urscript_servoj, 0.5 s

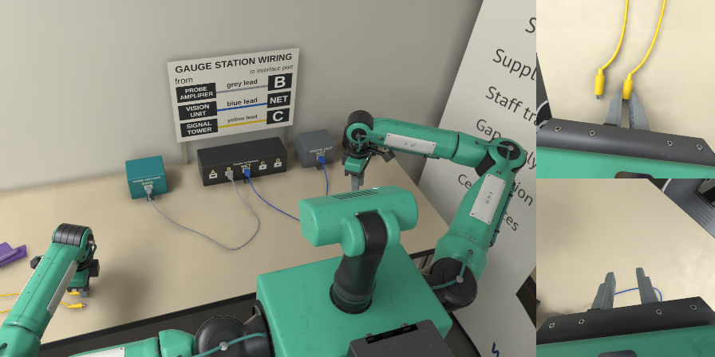R joints 112 51 -98 112 -72 101 15, 499 -259 1013, -11 -10 -99, -72 69 0, 32. L joints 118 91 -120 113 -96 90 -77, 441 550 875, 1 10 -100, 99 -15 -1, 11. Torso joints 536. Base. Camera -353 315 1927, 70 -24 -67, -29 -96 3
servoj([1.9532, 0.8932, -1.7114, 1.9567, -1.2522, 1.7704, 0.2544]) # right
rq_move(181) # right
servoj([2.0655, 1.5842, -2.0936, 1.9690, -1.6836, 1.5726, -1.3383]) # left
rq_move(229) # left
set_torso([0.536])
set_base([0.000, 0.000, 0.0000])

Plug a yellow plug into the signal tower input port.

servoj([1.9710, 0.7914, -1.6857, 2.0256, -1.2877, 1.7236, 0.2380]) # right
servoj([2.0832, 1.5870, -2.0711, 1.9702, -1.6696, 1.6096, -1.3435]) # left
rq_move(255) # left
set_base([0.000, 0.000, -0.0004])
